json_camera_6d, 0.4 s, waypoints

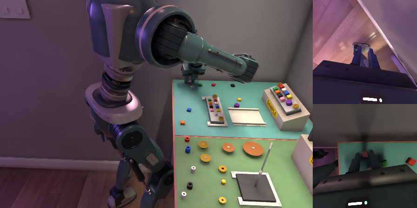R 175 -125 1289, -8 50 86, 98 -9 15, 28. L -316 219 1515, -2 83 55, 84 -29 47, 21. Base. Camera 1454, 1 -82 -57
{"right": {"position": [0.175, -0.125, 1.289], "rotation": [-0.151, -0.859, 0.489, 0.985, -0.088, 0.149], "gripper": 0.028}, "left": {"position": [-0.316, 0.219, 1.515], "rotation": [-0.549, -0.473, 0.690, 0.836, -0.286, 0.469], "gripper": 0.021}, "base": [0.000, 0.000, 0.000]}

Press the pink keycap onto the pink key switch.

{"right": {"position": [0.175, -0.124, 1.289], "rotation": [-0.151, -0.859, 0.489, 0.985, -0.089, 0.149], "gripper": 0.013}, "left": {"position": [-0.316, 0.219, 1.515], "rotation": [-0.549, -0.473, 0.690, 0.836, -0.286, 0.469], "gripper": 0.021}, "base": [0.000, 0.000, 0.000]}
